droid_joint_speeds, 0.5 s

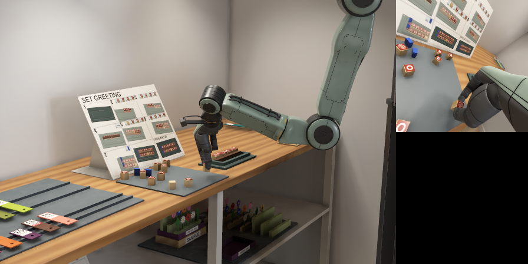R joints 6 7 105 -39 -103 59, 505 -166 911, -13 -3 -99, 18 -98 1, 6, tips 20 37 148, 21 72 151, 8 52 83, -13 49 73. Torso joints 734. Base. Camera 586 1801 1419, -3 -98 -20, -100 2 1

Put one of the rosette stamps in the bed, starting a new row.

[0.35, -0.22, 0.37, 0.32, 0.42, -0.89, 1.00, 0.000, 0.000, 0.000, 0.000, 0.000, 0.000, 0.000, 0.003, -0.007, 0.000, 0.004, -0.006, 0.000, 0.000, 0.000, 0.000]
